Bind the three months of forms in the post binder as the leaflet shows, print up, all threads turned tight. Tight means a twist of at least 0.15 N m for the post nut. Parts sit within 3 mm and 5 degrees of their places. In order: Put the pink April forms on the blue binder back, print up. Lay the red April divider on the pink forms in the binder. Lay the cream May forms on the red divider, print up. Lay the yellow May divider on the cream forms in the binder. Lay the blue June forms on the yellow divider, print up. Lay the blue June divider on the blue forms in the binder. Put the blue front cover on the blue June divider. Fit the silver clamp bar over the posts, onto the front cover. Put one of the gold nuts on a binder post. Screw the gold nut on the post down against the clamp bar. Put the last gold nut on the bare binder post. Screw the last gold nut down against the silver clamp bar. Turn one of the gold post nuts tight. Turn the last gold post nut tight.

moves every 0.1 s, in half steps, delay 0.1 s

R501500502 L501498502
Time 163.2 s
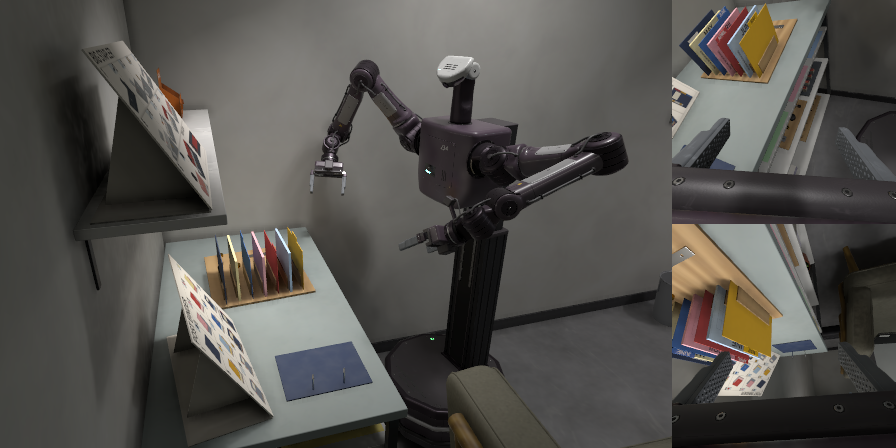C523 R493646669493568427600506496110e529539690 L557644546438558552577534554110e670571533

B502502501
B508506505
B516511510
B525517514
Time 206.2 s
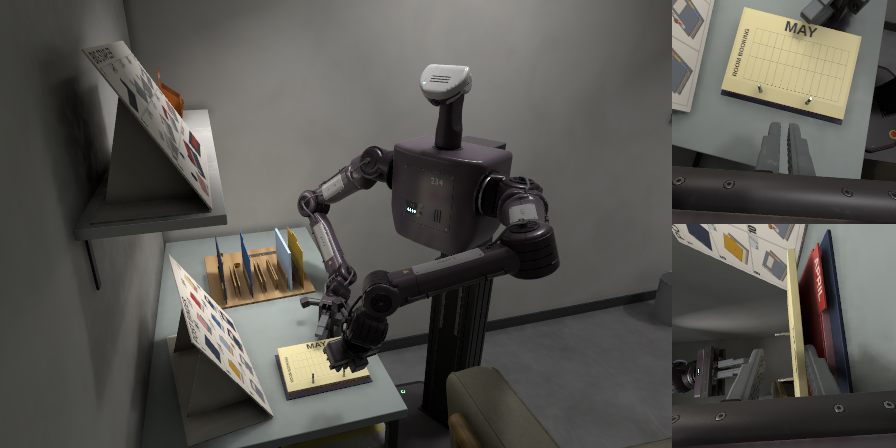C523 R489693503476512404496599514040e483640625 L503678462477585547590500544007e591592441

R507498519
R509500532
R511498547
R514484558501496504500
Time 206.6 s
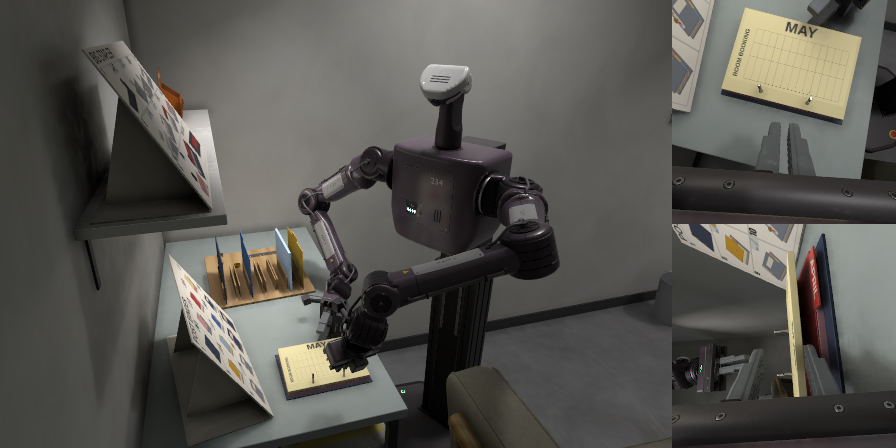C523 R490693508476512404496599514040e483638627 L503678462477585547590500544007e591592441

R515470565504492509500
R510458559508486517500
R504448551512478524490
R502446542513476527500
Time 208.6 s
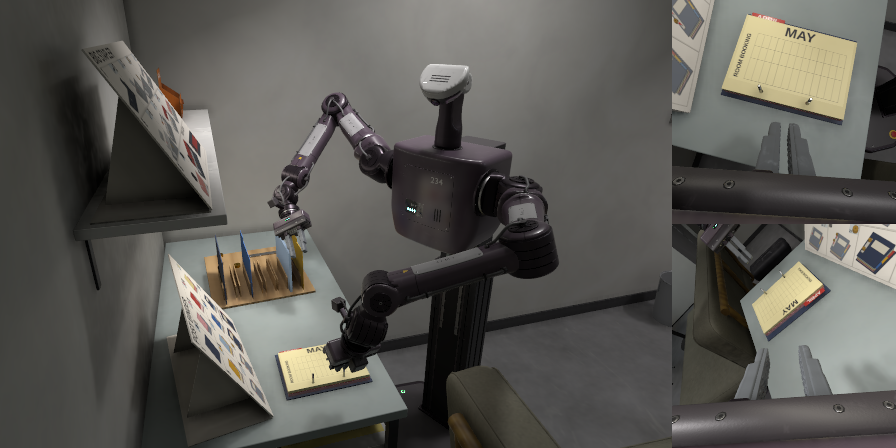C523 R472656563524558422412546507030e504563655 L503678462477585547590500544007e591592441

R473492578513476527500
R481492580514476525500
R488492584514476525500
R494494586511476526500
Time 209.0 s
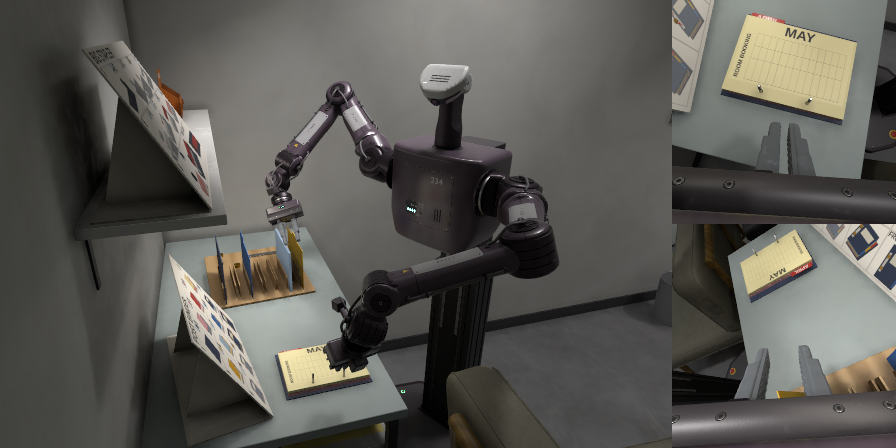C523 R466655581525571434404528494030e508554651 L503678462477585547590500544007e591592441

R497494589511476526500
R501496590513476527500
R502502588513476527500e510460459
R502520580512478524500
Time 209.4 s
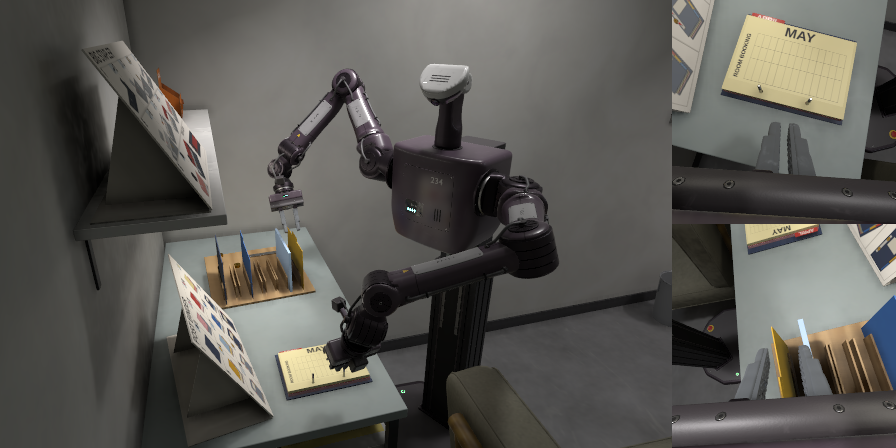C523 R465654601521581445403510478030e513543644 L503678462477585547590500544007e591592441

R501538569511482520500
R500554542505490512500
R502562515501496504500
R502550501
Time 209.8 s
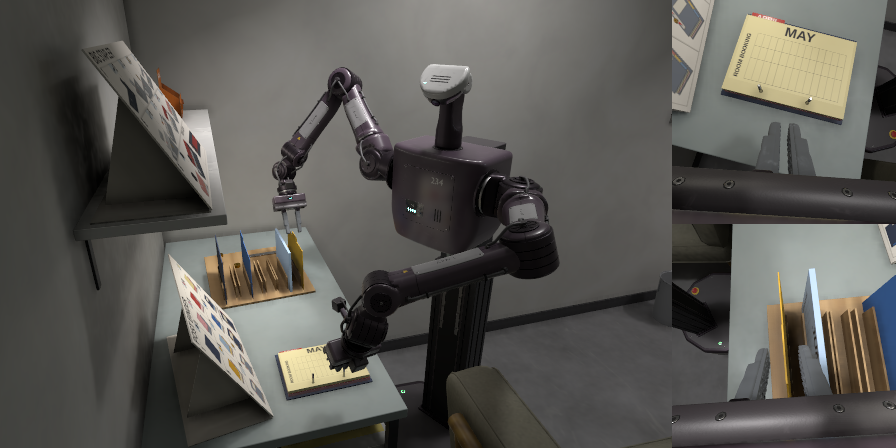C523 R465663613517586452405500468030e510541640 L503678462477585547590500544007e591592441

R502530499
R504512499
hold
hold
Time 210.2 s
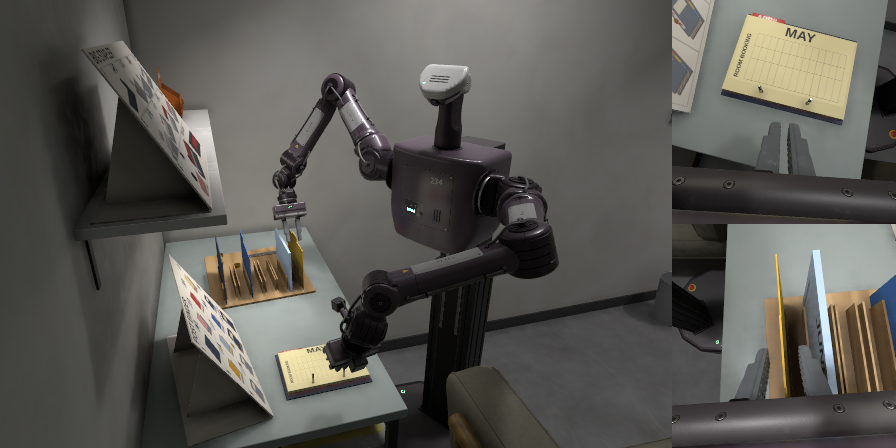C523 R465670613517586452405500467030e505546642 L503678462477585547590500544007e591592441

hold
R500498500500500500470
hold
hold
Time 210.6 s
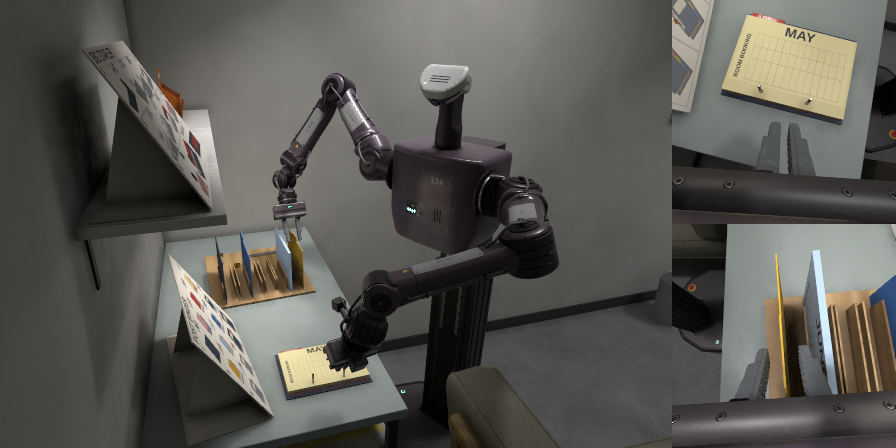C523 R465670612517586452405500467030e505546642 L503678462477585547590500544007e591592441

hold
hold
hold
hold
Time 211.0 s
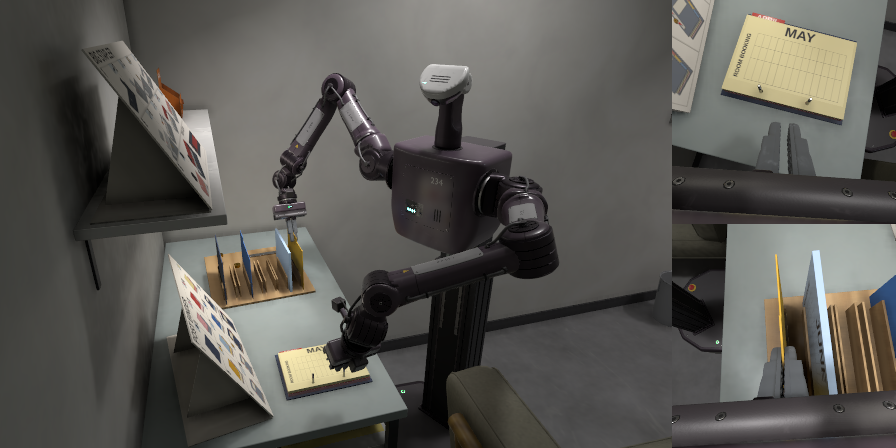C523 R465670612517586452405500467002e505546642 L503678462477585547590500544007e591592441

R504490499498500499500
R504480499494500498500
R505456497487500496500
R505432491479500494500
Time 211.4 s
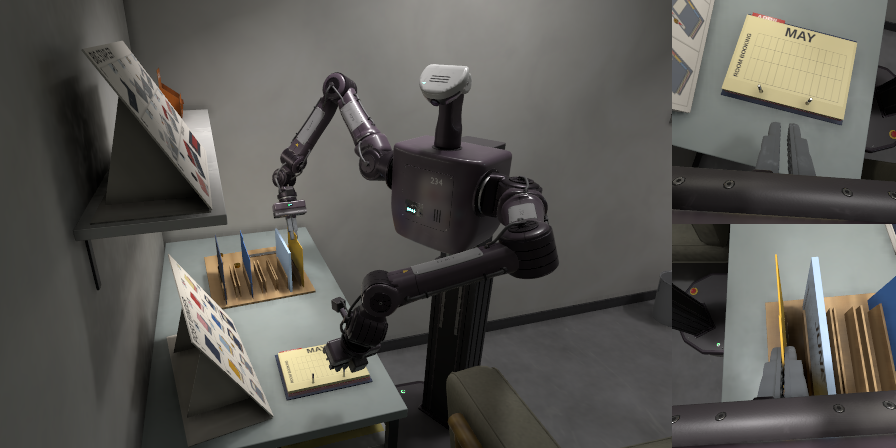C523 R465667612518584449405500467002e506545643 L503678462477585547590500544007e591592441

R509418476474504488500
R514420458473506484500
R518448439479512479500
R517478421484518475500
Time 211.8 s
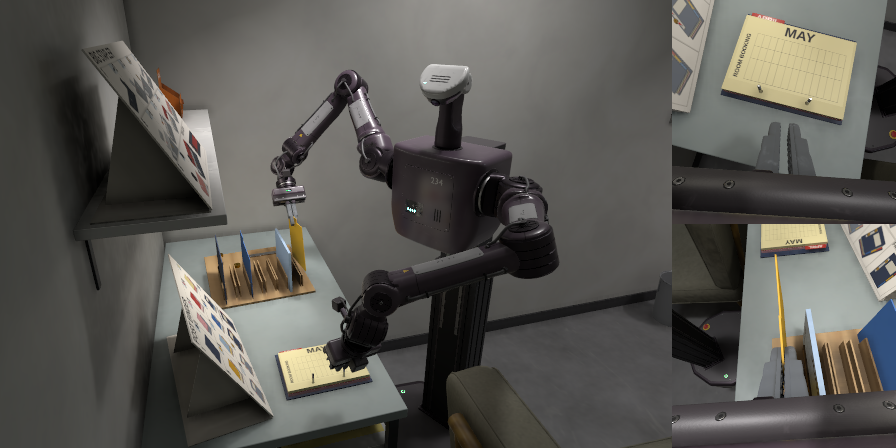C523 R467650606523572434404503471002e515544646 L503678462477585547590500544007e591592441

R514496415487520471500e492540533
R514502415489522472500e487542530
R516506417491522472500
R516508417493522473500
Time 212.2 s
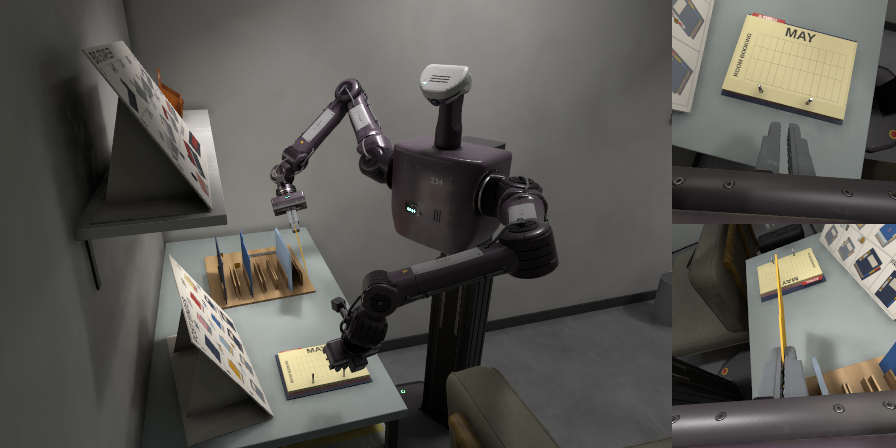C523 R469650587526560424404522485002e516552653 L503678462477585547590500544007e591592441

R516510417493522473500
R515512419491524472500
R515514421491524472500
R516514423491522474500
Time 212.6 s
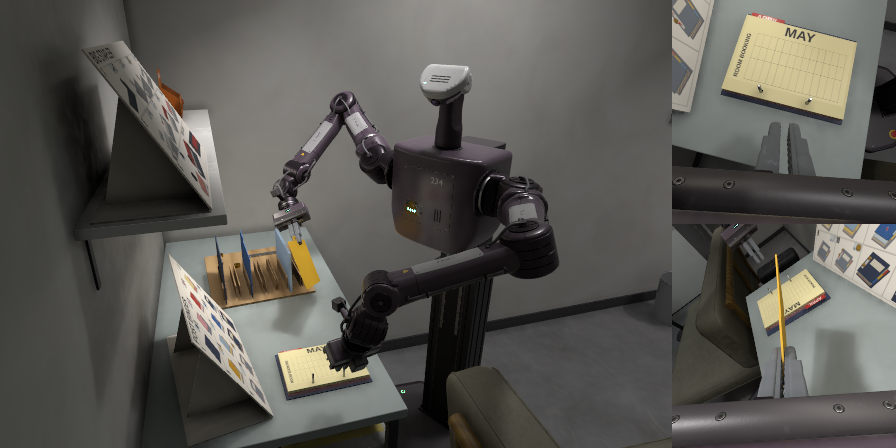C523 R472653569524550417409542500002e511563658 L503678462477585547590500544007e591592441

R515516425491522474500
R517520426491522472500
R517522428491522472500
R516522430491522474500
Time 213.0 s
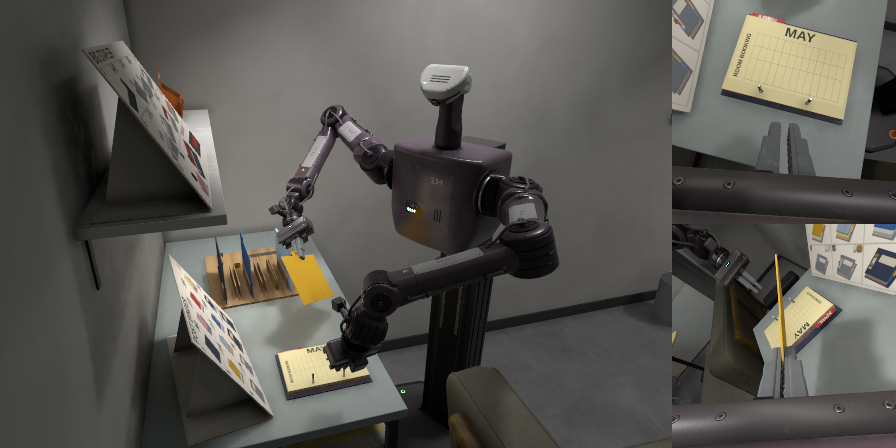C523 R475657552519540410421560510002e503574659 L503678462477585547590500544007e591592441

R518524430491522474500
R519526433491522472500
R519528435491522472500
R519530435491522474500
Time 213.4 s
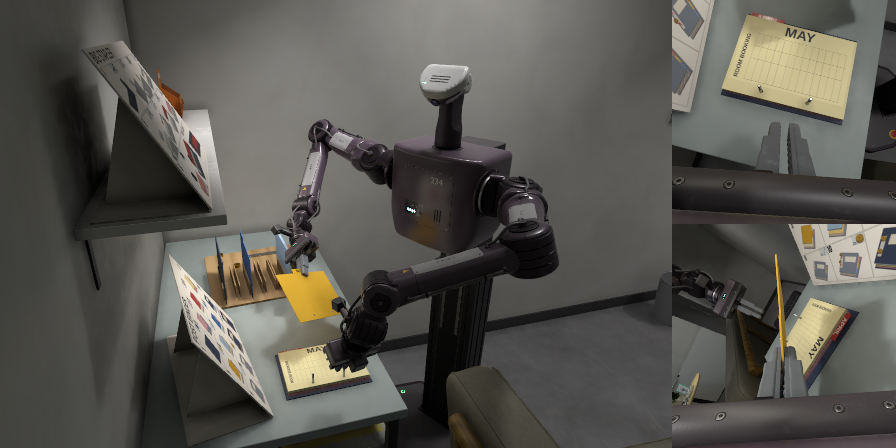C523 R478663536510530405438576517002e492586656 L503678462477585547590500544007e591592441

R518530437491524474500
R518532439489524474500
R520532439489522474500
R519532441491522474500
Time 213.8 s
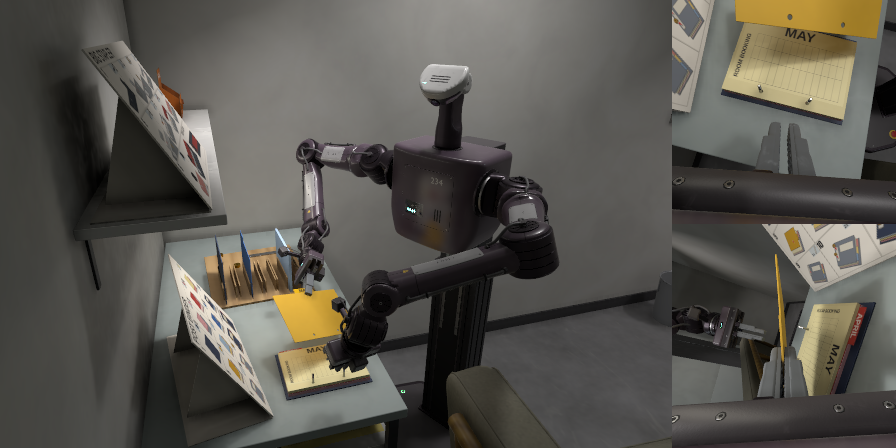C523 R482670522498521402458588520002e481601647 L503678462477585547590500544007e591592441

R520534445491522474500
R521534448491524474500
R520536452491524474500
R520538460493522475500
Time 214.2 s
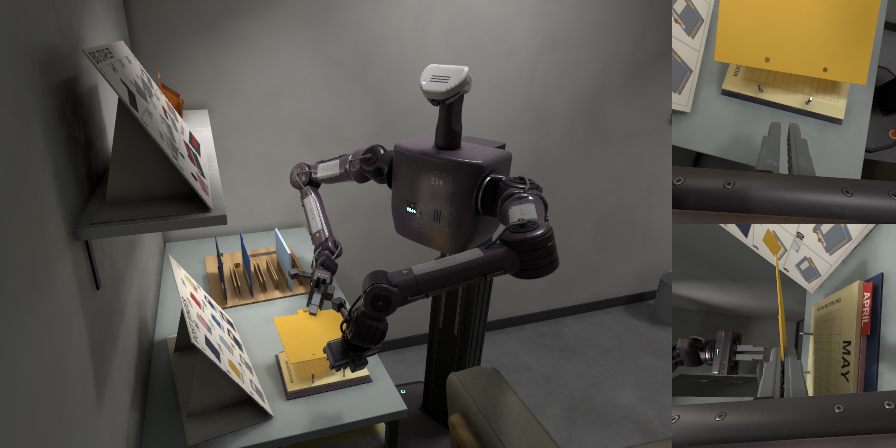C523 R485678510485516402480596519002e476619635 L503678462477585547590500544007e591592441

R515534475495518480500
R511528491497512489500
R507520498499506496500
R504510501e499508487
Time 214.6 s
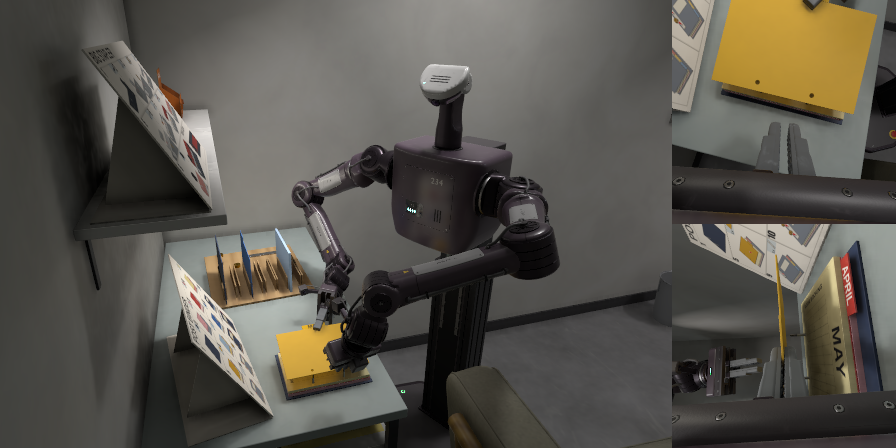C523 R488686505476515404495598517002e478632626 L503678462477585547590500544007e591592441

hold
R502500501
hold
hold
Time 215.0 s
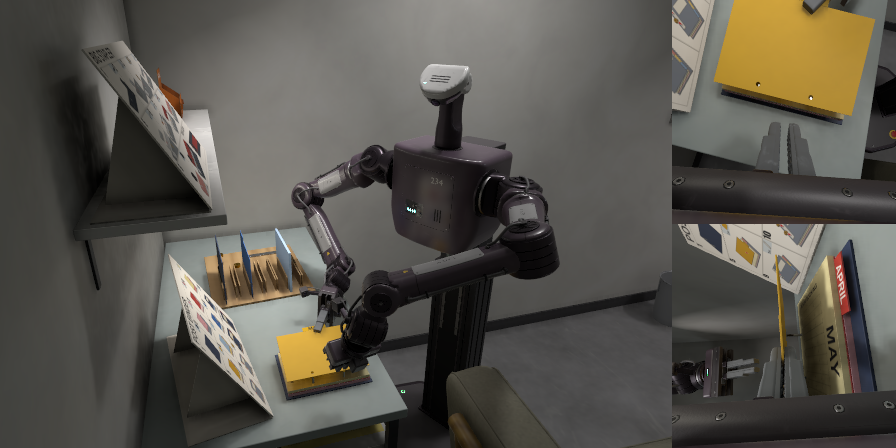C523 R488687505475515404495598517002e478633625 L503678462477585547590500544007e591592441

R504498501
hold
R504502501
R504504501
R503510503
R501516502
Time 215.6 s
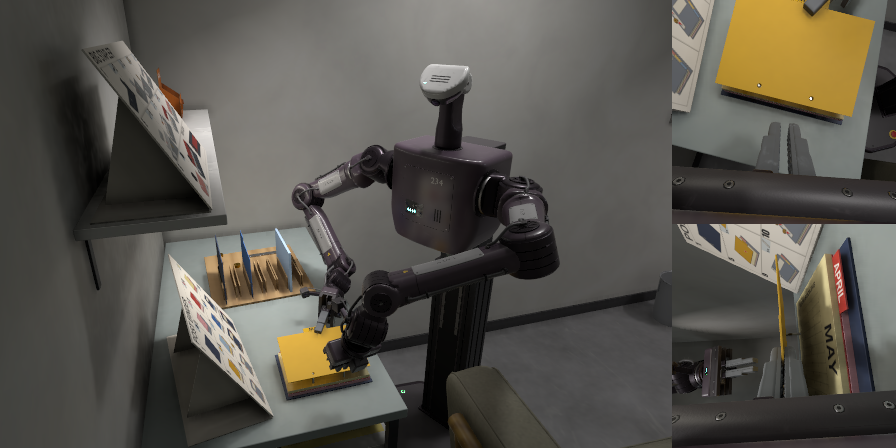C523 R489687505475515404495598517002e478633625 L503678462477585547590500544007e591592441

R502520501498500499500
R502522501
R502520501
R502514501
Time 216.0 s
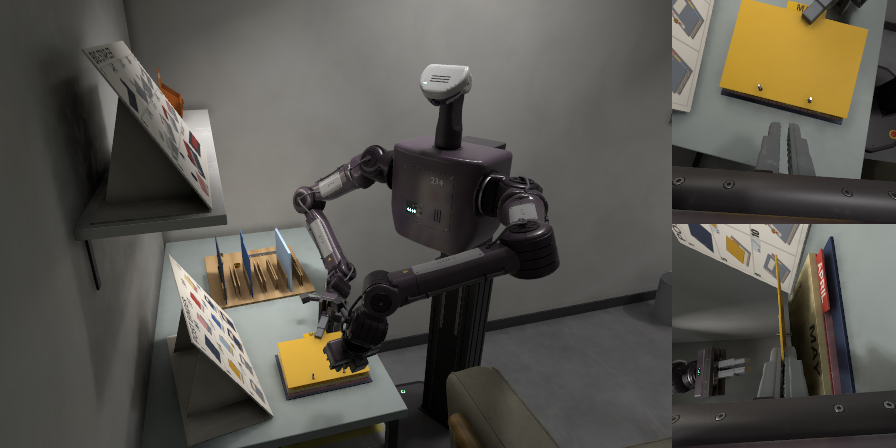C523 R489692505475515404495599516002e479636624 L503678462477585547590500544007e591592441

hold
hold
R501500502
hold
hold
R502498501
R502498501500500500520
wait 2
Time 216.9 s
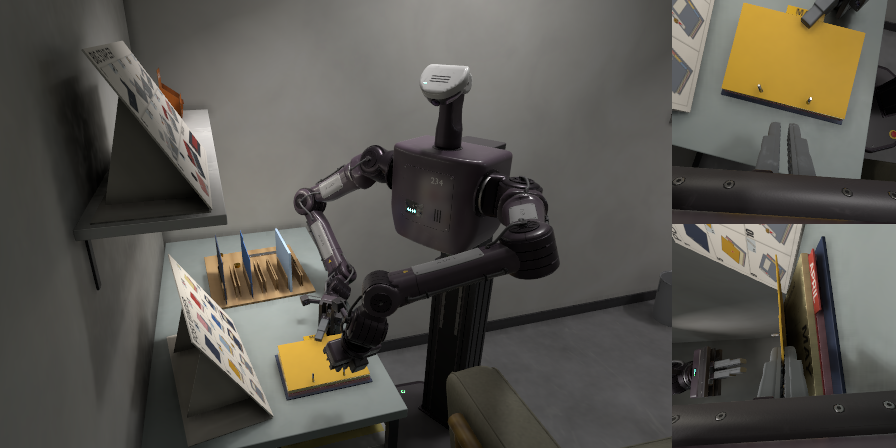C523 R489694505475515404495598517002e480637623 L503678462477585547590500544007e591592441

hold
hold
hold
R503498505
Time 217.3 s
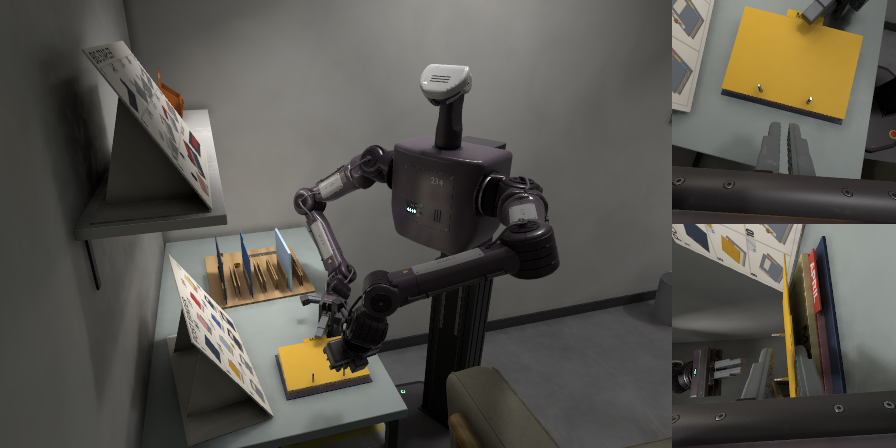C523 R489694505475515404495599517022e480637623 L503678462477585547590500544007e591592441

R505498512
R509500526
R512500539
R513492549501498502500
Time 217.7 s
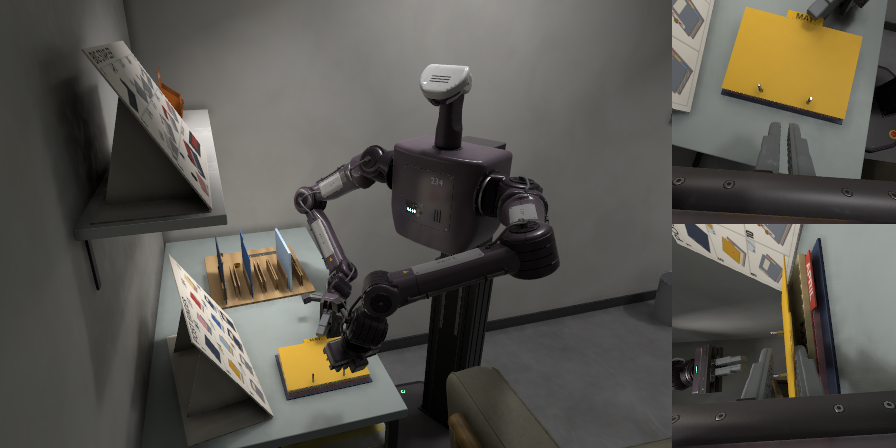C523 R490694509475515404495598517022e480636625 L503678462477585547590500544007e591592441

R512480560502494507500
R507468556505488512500
R500460544509480519500
R493456531512476524508
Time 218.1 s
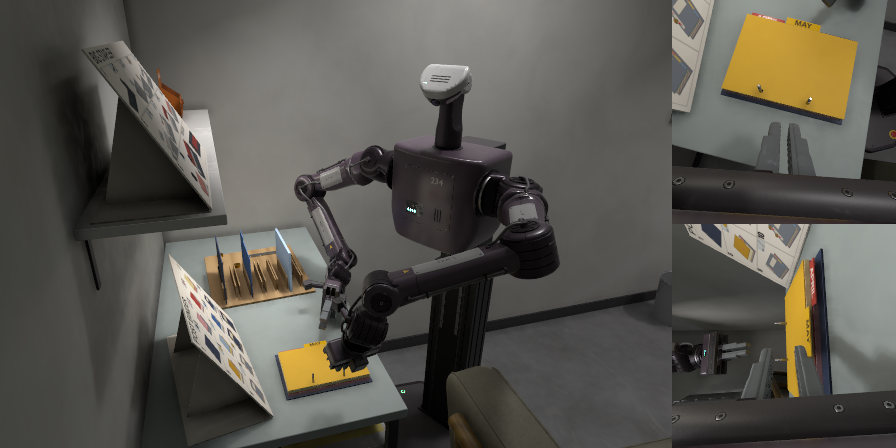C523 R491689521481517403488597519022e480628633 L503678462477585547590500544007e591592441

R491458524514476525500
R489460522514474525500
R489462522514474525500
R488462521514476525500
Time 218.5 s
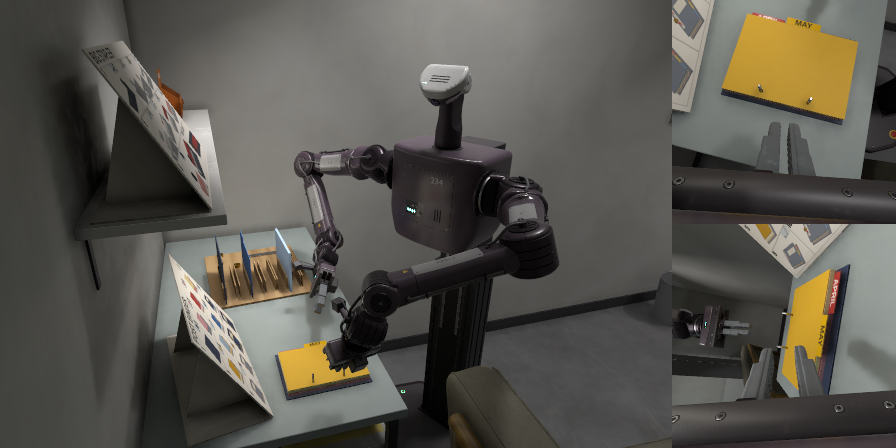C523 R489680526495525403465590525025e479610643 L503678462477585547590500544007e591592441

R487462523512474524500
R485462529512474524500
R484462535514474525500
R482460541514474525500
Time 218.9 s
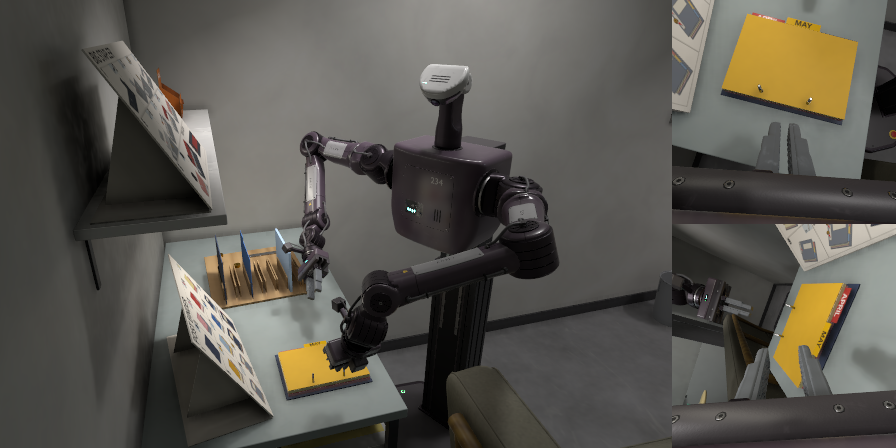C523 R485672532508534406445580524030e485596650 L503678462477585547590500544007e591592441

R480458546512476524500e547456532
R476458555512476524500e549460527
R471458564512474524500
R471460573512474524500
